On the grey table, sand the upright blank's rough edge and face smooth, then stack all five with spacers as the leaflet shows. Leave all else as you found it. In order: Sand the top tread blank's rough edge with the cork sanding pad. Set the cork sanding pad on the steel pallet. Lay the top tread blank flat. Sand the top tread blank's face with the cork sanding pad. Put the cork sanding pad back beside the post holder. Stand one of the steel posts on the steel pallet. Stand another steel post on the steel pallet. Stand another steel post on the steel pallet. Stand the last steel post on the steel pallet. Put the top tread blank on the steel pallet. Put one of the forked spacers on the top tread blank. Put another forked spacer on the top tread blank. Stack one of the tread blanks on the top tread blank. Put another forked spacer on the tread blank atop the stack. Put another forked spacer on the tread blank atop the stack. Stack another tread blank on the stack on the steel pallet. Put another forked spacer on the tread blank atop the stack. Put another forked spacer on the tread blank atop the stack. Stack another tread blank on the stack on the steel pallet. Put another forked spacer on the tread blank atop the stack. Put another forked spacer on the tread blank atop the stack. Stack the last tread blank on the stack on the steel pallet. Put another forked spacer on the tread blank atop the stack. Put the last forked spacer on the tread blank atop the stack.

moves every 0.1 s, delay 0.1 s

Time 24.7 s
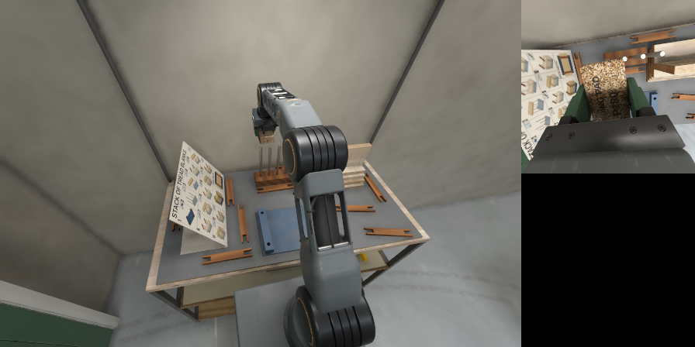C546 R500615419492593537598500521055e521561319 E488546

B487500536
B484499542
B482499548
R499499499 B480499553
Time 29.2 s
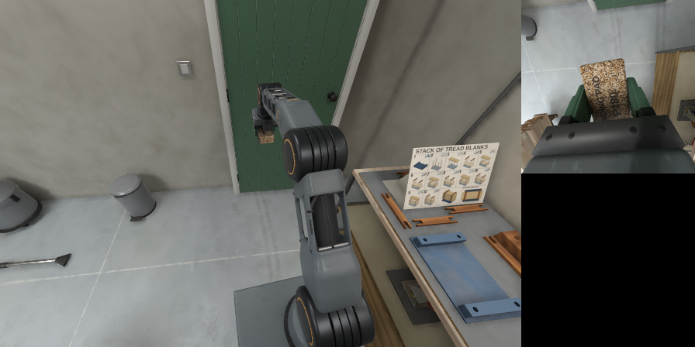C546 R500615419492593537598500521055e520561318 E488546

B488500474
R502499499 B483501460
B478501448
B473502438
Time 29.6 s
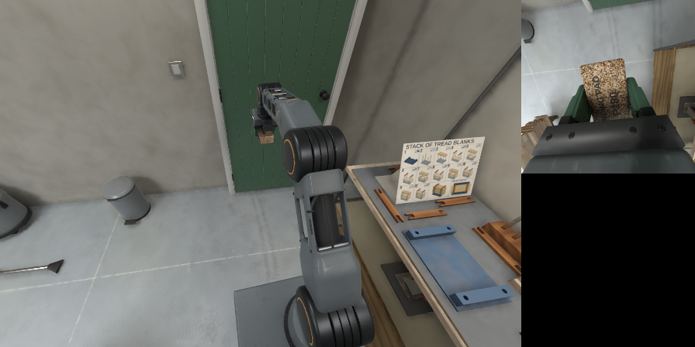C546 R500615419492593537598500521055e520561318 E488546

R501500500 B468502429
B465503420
B463504416
R501499500 B461504413
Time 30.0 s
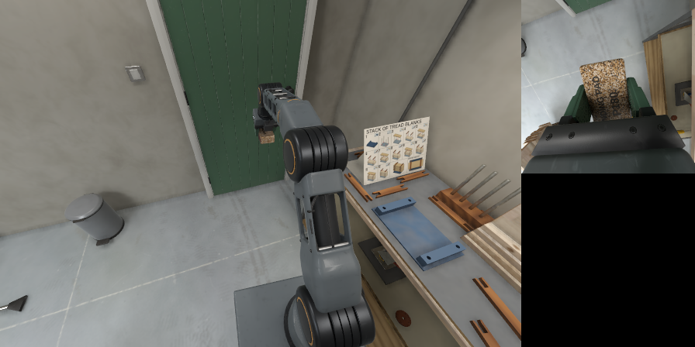C546 R500615419492593537598500521055e521561318 E488546

B460504414
B460505414
B460505416
B462504422
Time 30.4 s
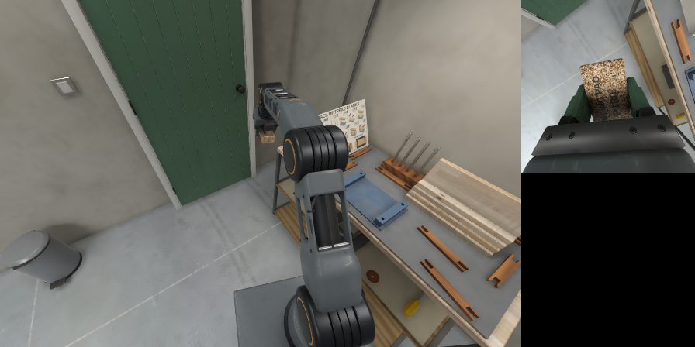C546 R500614419492593537598500521055e521561318 E488546

B465504431
R498500500 B469504437
R499500500 B473503446
B477503458
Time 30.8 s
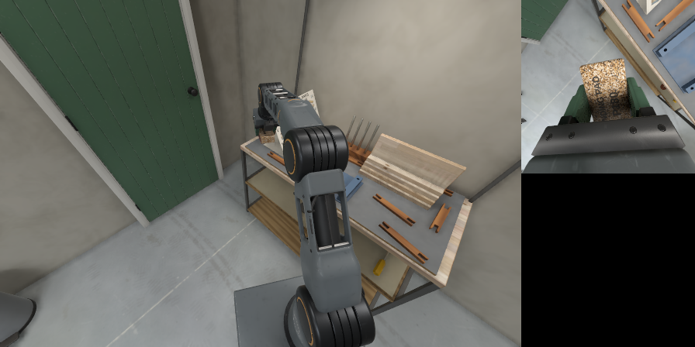C546 R500614419492593537598500521055e521561318 E488546

R498500500 B482502468
R499500500 B488502479
B494502490
R498500500
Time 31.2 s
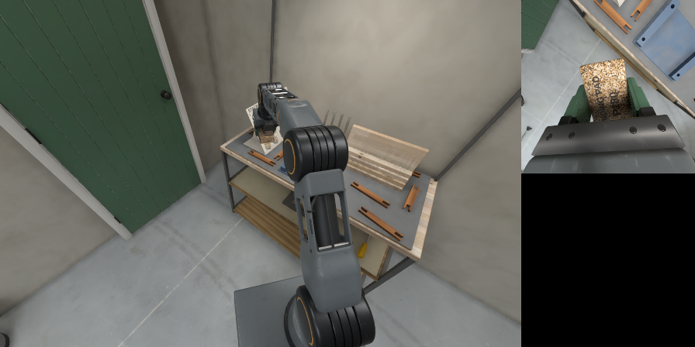C546 R500614419492593537598500521055e520561318 E488546

hold
hold
R500500500
hold
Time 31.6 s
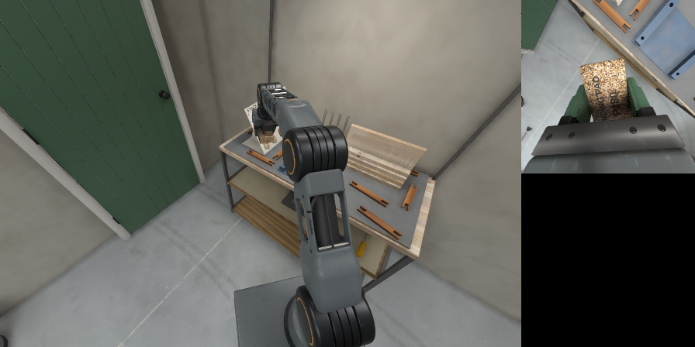C546 R500615419492593537598500521055e520561318 E488546

hold
hold
hold
hold
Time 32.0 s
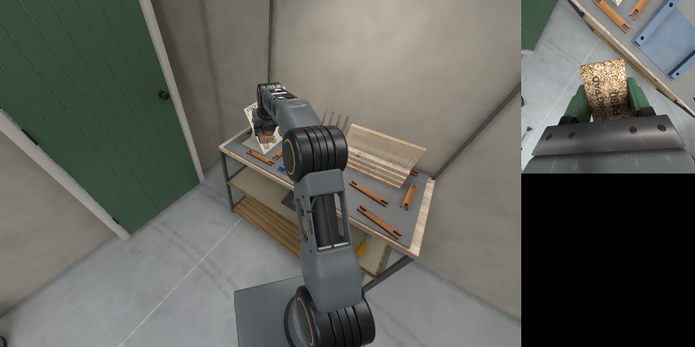C546 R499615419492593537598500521055e520561318 E488546

B501500499
B504500494
B509500484
B516500470
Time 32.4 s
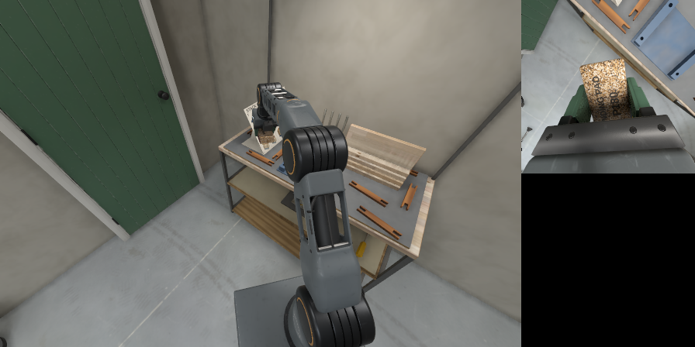C546 R499614419492593537598500521055e520561318 E488546

R501500501 B523499456
R502500502 B530498443
B535497432
R502501501 B539496424
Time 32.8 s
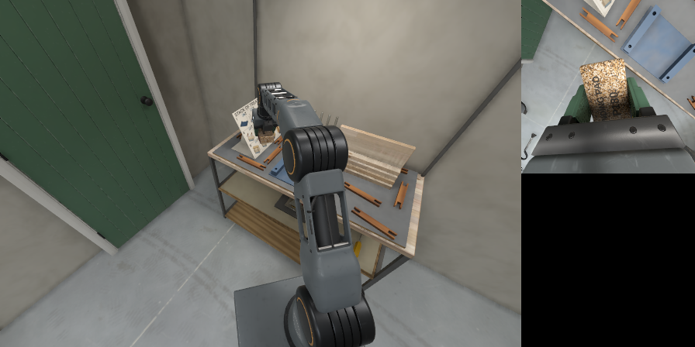C546 R500614419492593537598500521055e521561318 E488546

B544495418
B547495415
B549494414
B551494413
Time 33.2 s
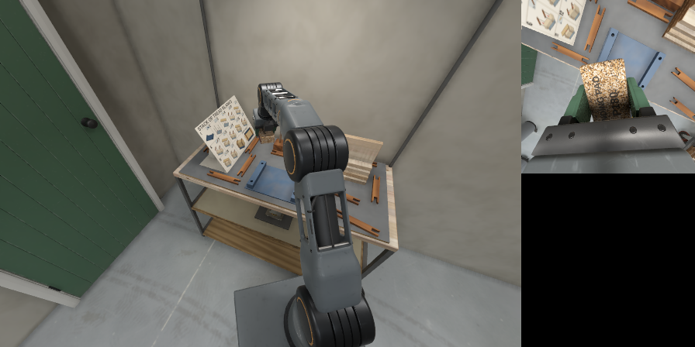C546 R500615419492593537598500521055e521561318 E488546

R501499500 B551494414
B551494417
B549494421
B547495427
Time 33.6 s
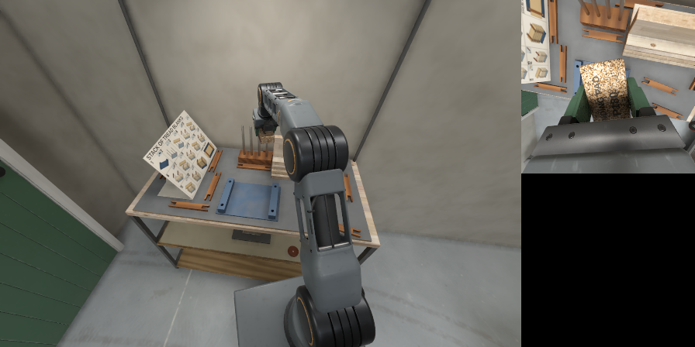C546 R500615419492593537598500521055e521561318 E488546

B543495434
B539496441
B533496450
R499499499 B528497460
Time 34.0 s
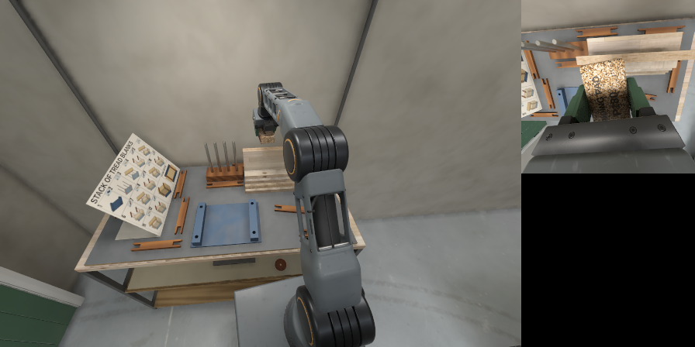C546 R500615419492593537598500521055e521561318 E488546

B522497469
B516498480
B508498489
R499499498
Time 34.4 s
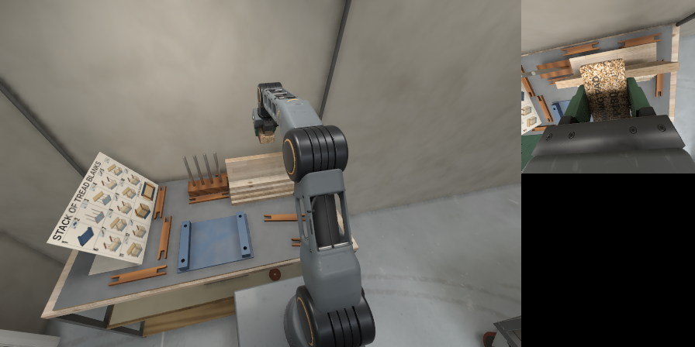C546 R500615419492593537598500521055e521561318 E488546

hold
hold
hold
hold
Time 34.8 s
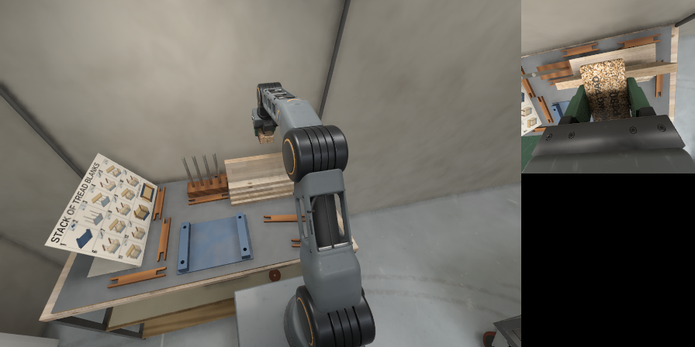C546 R500614419492593537598500521055e520561318 E488546

hold
hold
hold
hold
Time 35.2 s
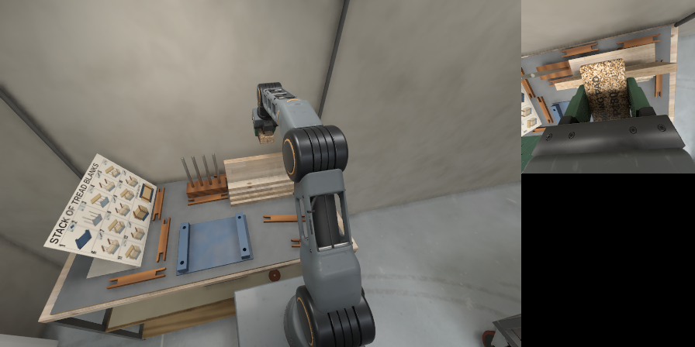C546 R500615419492593537598500521055e520561318 E488546

hold
R494503499 B500500500
R485507497
R472513493
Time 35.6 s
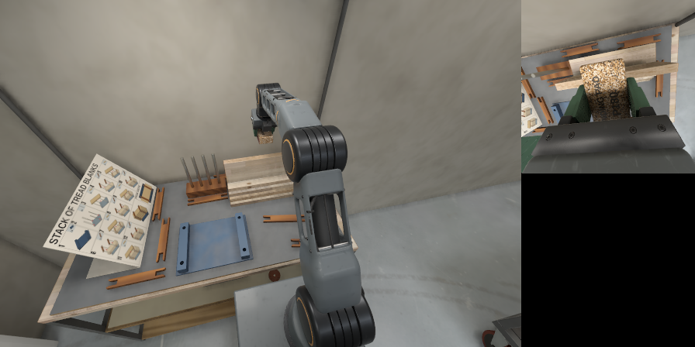C546 R498615418492593537598500521055e520561318 E488546

R461519491
R454523490
R451524490
R451524490500499500500
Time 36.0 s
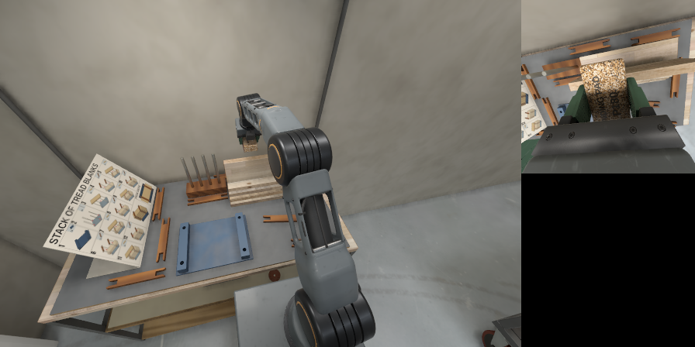C546 R481624415492593537598500521055e514562318 E488546

R452525490
R456525492
R463525493
R477521495
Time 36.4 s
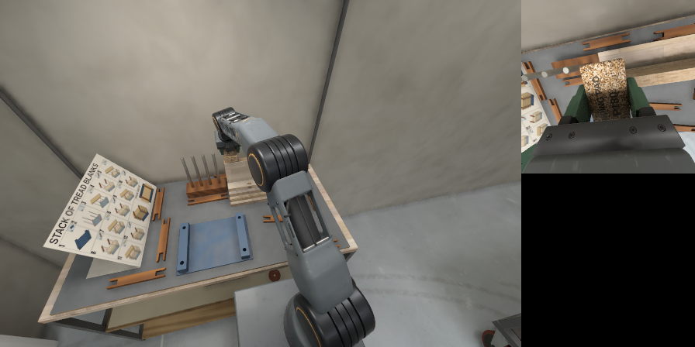C546 R462634411492593537598500521055e504568320 E488546

R490517498
R498510500
hold
hold
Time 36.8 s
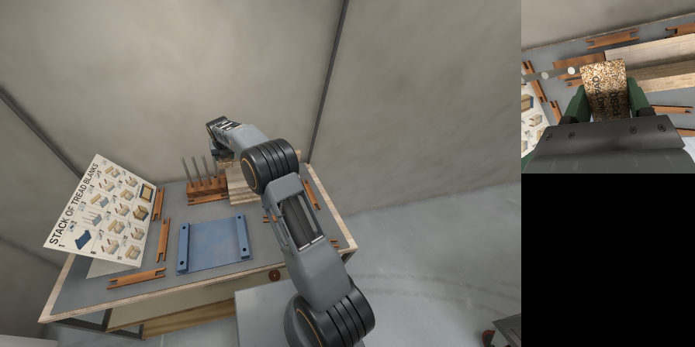C546 R457641410492593537598500521055e500571321 E488546

R501499499
hold
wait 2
R500500500
R499503498
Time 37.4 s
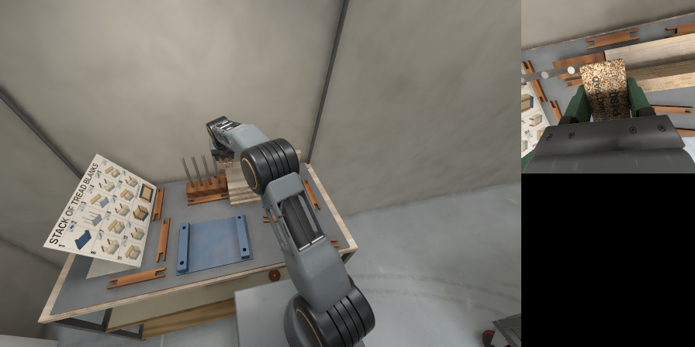C546 R457640410492593537598500521055e501571321 E488546

R498505497
R499505498
R500505499
R500506500
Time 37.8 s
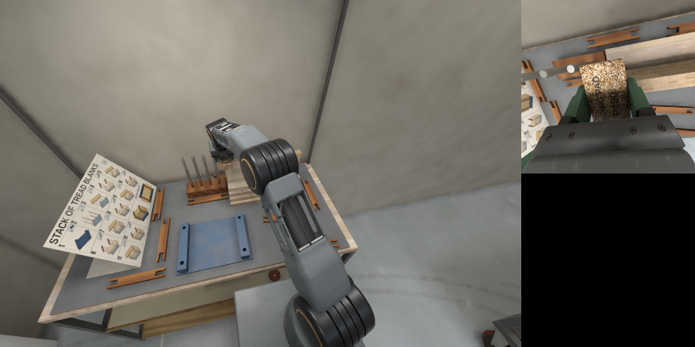C546 R457642409492593537598500521055e500571321 E488546

R500506500
R500506500
R511507503
R531507507
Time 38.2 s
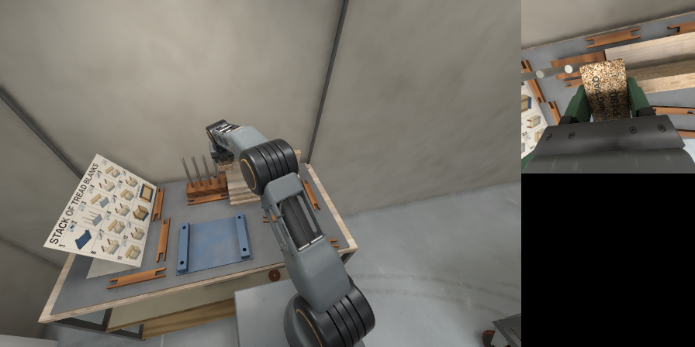C546 R457643410492592537598500521055e500572321 E488546

R549506510
R555506511
R554506511
R553506511
